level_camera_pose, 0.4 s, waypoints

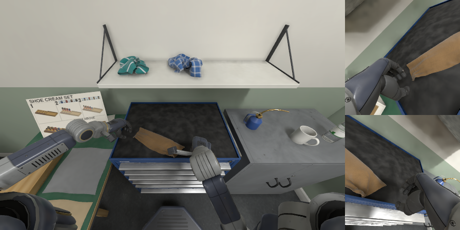R 102 516 259, -2 99 11, 27 -11 96, 26, tips 15 26 125, 21 67 125, 4 67 125, -13 68 122, -27 70 109. L -252 527 369, 10 99 11, -40 14 -91, 26, tips 15 -26 124, 21 -67 125, 4 -68 125, -13 -68 122, -28 -70 109. Base. Head 0 46. Camera 1549, 0 72 70, 100 0 0
R525629315498599511527489596026t500500500i500500500m500500500r500500500l500500500 L437632342510599511460514409026t500500500i500500500m500500500r500500500l500500500 B500500500 E500500

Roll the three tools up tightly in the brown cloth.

R533628317498599512527489596026m499500500 L436631343510599510460514409026r501500500
